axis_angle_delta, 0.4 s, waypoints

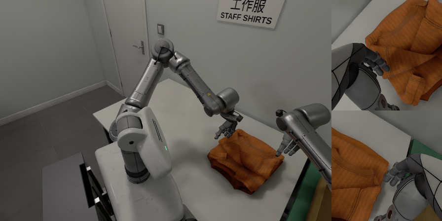R 656 -144 193, -38 0 -93, 93 0 -38, 71, tips 12 7 133, 25 95 135, 7 95 135, -12 95 132. L 523 66 175, -37 -1 -93, -93 -2 37, 72, tips 12 -7 134, 25 -95 135, 6 -95 135, -11 -95 131. Base. Camera -3 -257 792, 40 67 -63, 85 -53 -2

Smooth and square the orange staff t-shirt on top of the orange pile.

right position: 0.0 0.0 0.0; gripper: 7.1; thumb: 0.0 0.0 0.0; index: 0.0 0.0 0.0; middle: 0.0 0.0 -0.1; ring: 0.0 0.0 0.0
left position: 2.5 1.0 0.3; rotation: 0.03 -0.60 -0.80 2.4; gripper: 7.2; thumb: 0.0 0.0 0.0; index: 0.0 -0.1 0.0; middle: 0.0 -0.1 0.0; ring: 0.0 0.0 0.0
base: 0.0 0.0 0.0
